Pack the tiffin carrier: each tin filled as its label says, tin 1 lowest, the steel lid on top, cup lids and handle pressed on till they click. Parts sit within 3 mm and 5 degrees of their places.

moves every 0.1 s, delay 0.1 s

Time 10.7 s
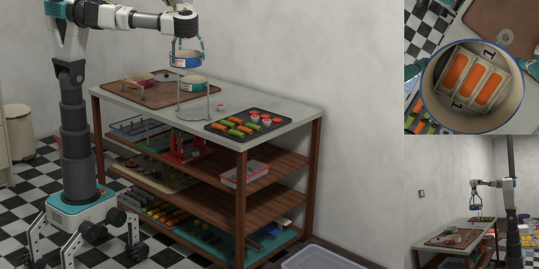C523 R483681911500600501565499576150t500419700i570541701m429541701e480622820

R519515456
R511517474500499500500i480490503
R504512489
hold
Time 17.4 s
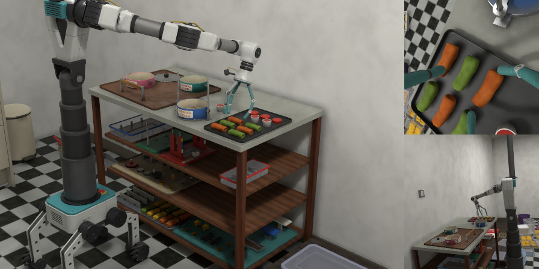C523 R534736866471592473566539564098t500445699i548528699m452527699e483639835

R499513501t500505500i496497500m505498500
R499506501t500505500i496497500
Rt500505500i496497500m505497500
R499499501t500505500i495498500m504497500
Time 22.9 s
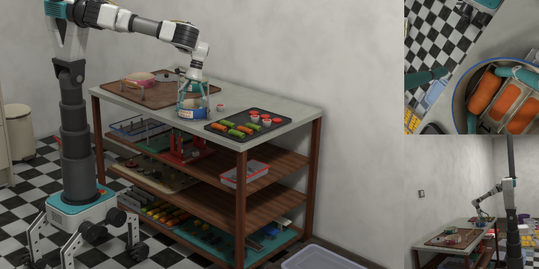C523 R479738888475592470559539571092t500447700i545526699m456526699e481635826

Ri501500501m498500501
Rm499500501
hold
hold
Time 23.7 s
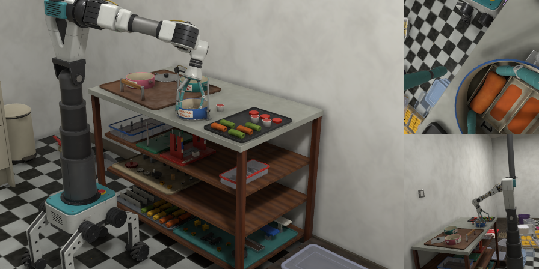C523 R479734887475592470559539571094t500447700i546527700m454527700e481632824

R499430500
R500425499t500498500i502501500m498501500
R506425492499501501500
R515430482t500498500
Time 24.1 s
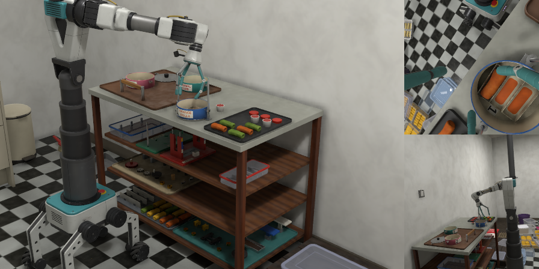C523 R479711887476592470559538571096t500446700i547527700m453527700e479626819

R527445468498502502500
R538462456498502502500
R545482448497502503500
R548499445
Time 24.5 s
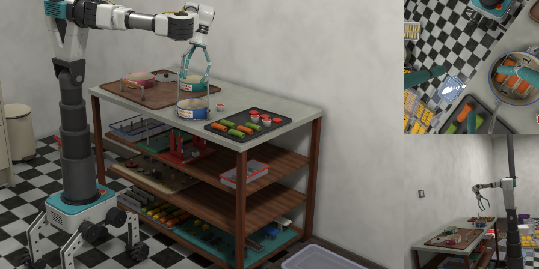C523 R489693876473591470560540569098t500445700i548528700m452528700e476621811

R547517446497502502500
R545531448497502501500
R539544455497502501500
R533554462e504506505
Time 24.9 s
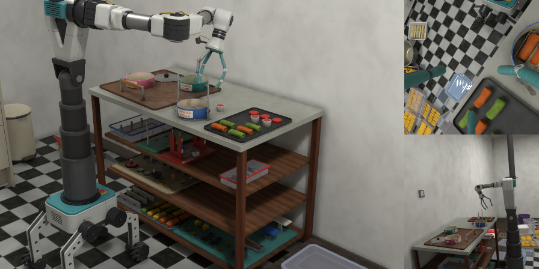C523 R506699858469590468560544567098t500445700i548528700m452528700e474622807

R524560471498501500500e506509511
R517560480498501500500
R509550489
R503537495
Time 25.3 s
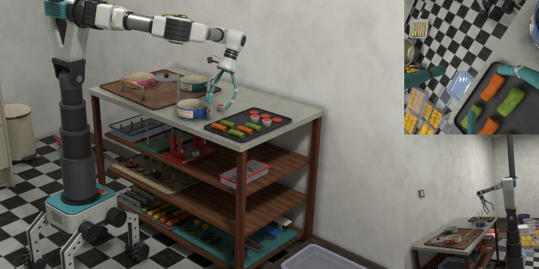C523 R514719848467588466560547564098t500445700i548528700m452528700e476626811

R499520499
hold
hold
hold
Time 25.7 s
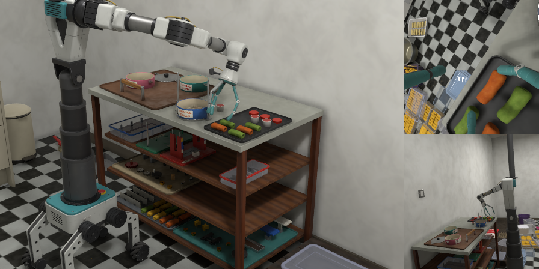C523 R515727847468588466560547564098t500445700i548528700m452528700e476627813

hold
R499507499500502500500
R498515499500503500500
R498525499500504500500
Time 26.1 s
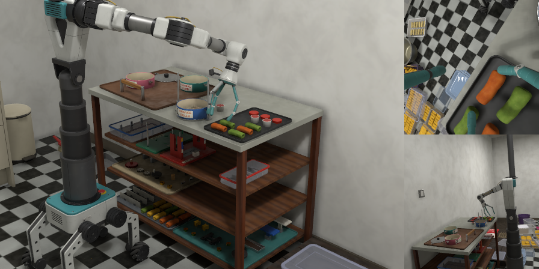C523 R515729847467588466562547563098t500445700i548528700m452528700e477628813

R498529499500503500500
R498528499
R498522500500501499500t500503500i498499500m502499500
R499513501t500505500i496498500m504498500
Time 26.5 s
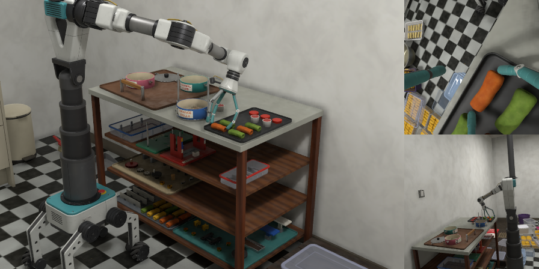C523 R515739847466588467563547561098t500445700i548528700m452528700e478631816

hold
R500501500t500505500i496498500m504497500
Rt500505500i496498500m504497500
R500500501i496498500m504497500
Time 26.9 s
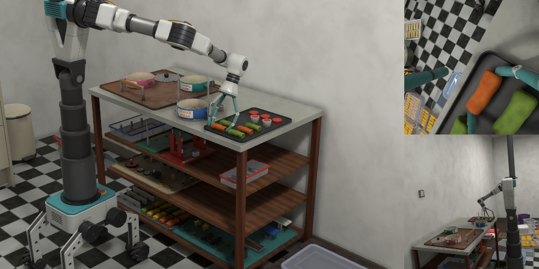C523 R515741847467588467564547561086t500452700i544525700m457525700e478632817

Rt500501500i498499500m502499500
Rt500503500i496498500m504498500
Rt500501500i498499500m502499500
Rt500503499i496498499m504498499
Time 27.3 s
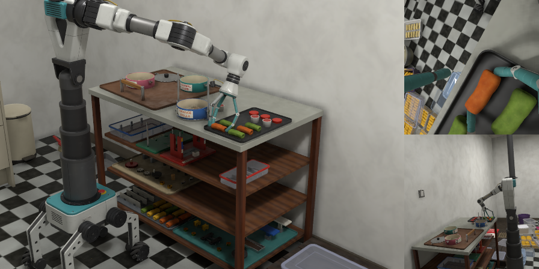C523 R516741848467588467564547561081t500455700i542524700m459523700e478632817

Rt500499500i498499500m502500500
Ri497500500
hold
hold
Ri497499500m503500500
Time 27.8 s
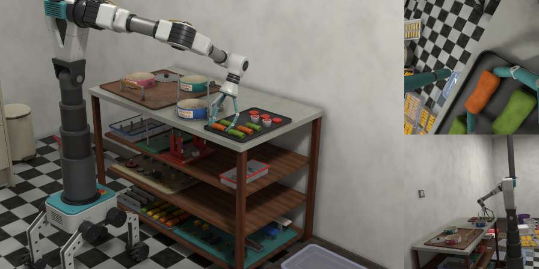C523 R515741848467588467564547561081t500455700i541523700m459523700e478632817

R499497501i496499500
R499488500
R499476500m503500499
R498457500i497500499
R498440500m504500499
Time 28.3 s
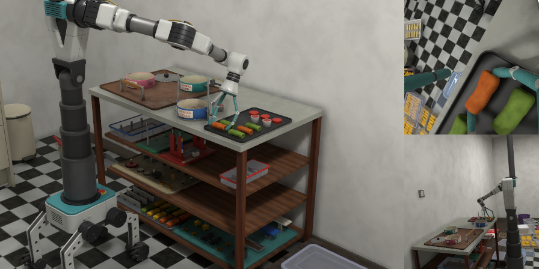C523 R516737848467588467564547561080t500455700i540523700m459523700e477630815

R498427501i497499499m504499500
R497422502
R492423510500499501500
R485427521500498501500
